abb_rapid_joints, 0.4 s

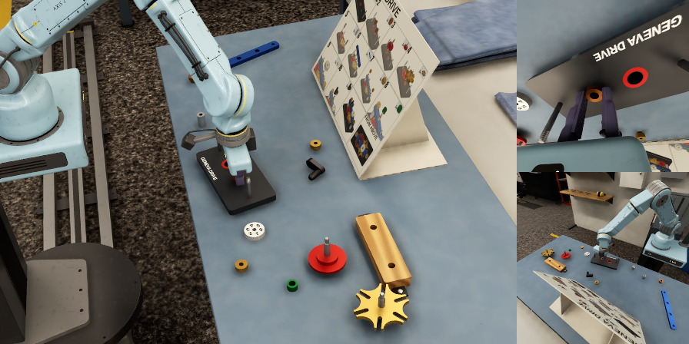R joints 24 47 -20 95 9 50 -67, 503 -332 32, 0 0 -100, 0 100 0, 22. Torso joints 535. Camera 377 -1511 1064, 11 74 -66, 98 -21 -7
MoveAbsJ [23.5,46.8,-20.3,94.5,8.6,49.6,-67.0], vmax, fine, tool0;
g_MoveTo 22.4;
Set_torso [534.7];

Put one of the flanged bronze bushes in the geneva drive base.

MoveAbsJ [23.5,46.9,-20.3,94.5,8.7,49.4,-67.0], vmax, fine, tool0;
g_MoveTo 37.4;
